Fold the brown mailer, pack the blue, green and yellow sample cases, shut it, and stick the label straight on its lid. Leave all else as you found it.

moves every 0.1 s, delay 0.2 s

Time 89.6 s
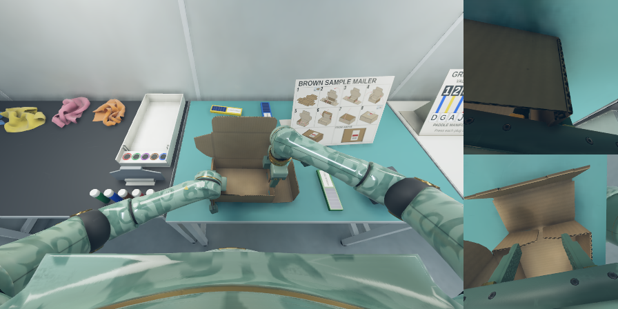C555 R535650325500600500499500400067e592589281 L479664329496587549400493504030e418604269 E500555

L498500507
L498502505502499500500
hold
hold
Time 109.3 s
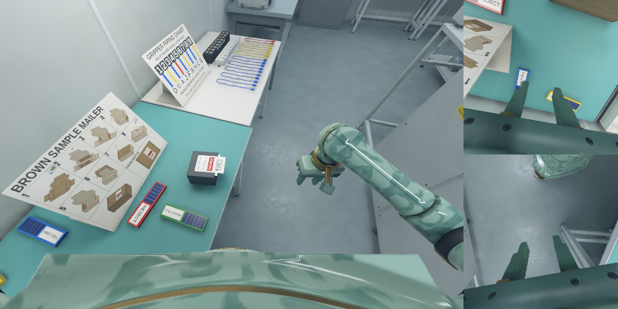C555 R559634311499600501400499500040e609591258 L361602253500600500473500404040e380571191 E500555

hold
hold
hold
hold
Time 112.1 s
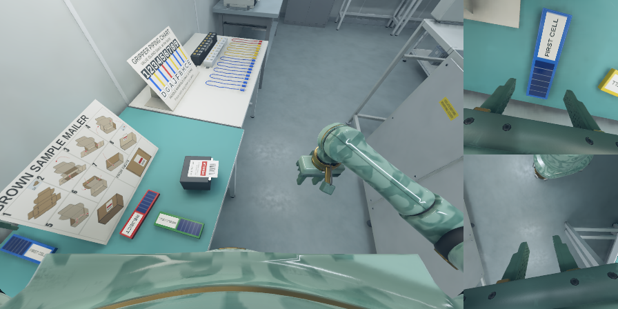C555 R559634312500600501400500500040e608591259 L322657267500600500474500403080e379589226 E500555

L501520499
L501511500
L500504500500500501500
L500501500
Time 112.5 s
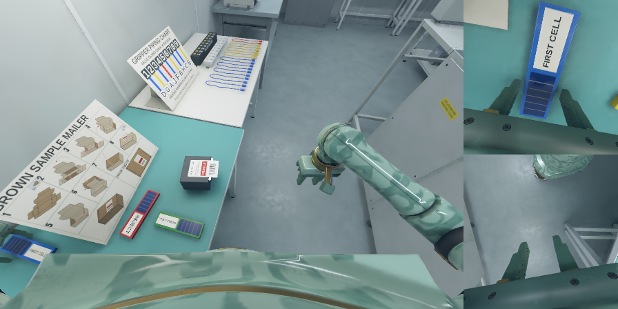C555 R559634311500600501400500500040e608591258 L323667266501600500474500404066e380591229 E500555

hold
L500500500500500500478
hold
hold
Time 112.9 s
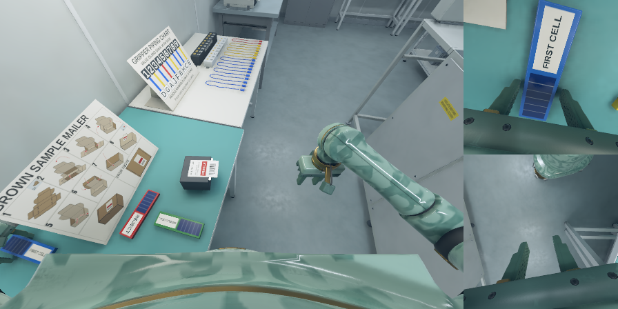C555 R559634312500600501400500500040e608591259 L323667266500600500474500403054e380591229 E500555

hold
L500498500
L501494500
L501486499500500500490
L501468499
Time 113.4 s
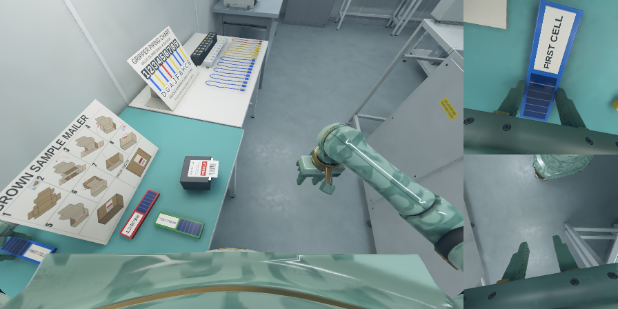C555 R559634311500600501400500500040e608591258 L323666266500600500474500403051e380591228 E500555

L501455500
L501467500
hold
hold
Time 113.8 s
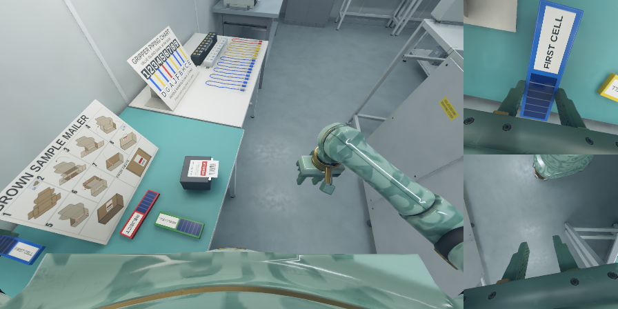C555 R559634312500600501400500500040e608591259 L323653266499600500474500403051e379589223 E500555

hold
L500499499
hold
hold
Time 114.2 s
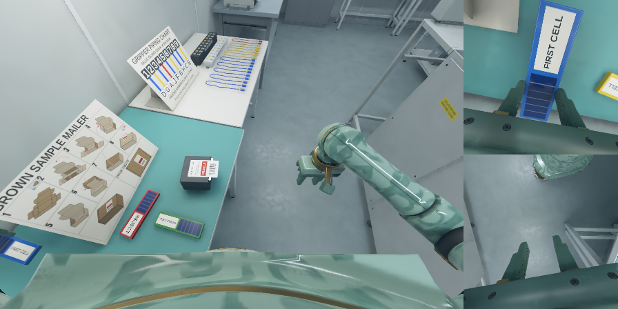C555 R559634311500600501400500500040e608591258 L323652266500600500474500403051e379589223 E500555

hold
R499485499 L502474501500503500500e499497496
R498470498 L504448501500506500500
R499463497500499500500 L508436502500512500500
R499466497 L511437503499519499500
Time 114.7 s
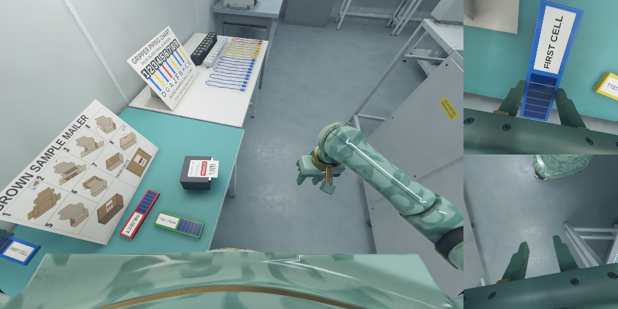C555 R559629311500600501400500500040e610588261 L323642267499600501470500404051e379588220 E500555

R499478499 L514439504499525499500
L517441506499530499500
L521444507499532499500
L525448509499533499500
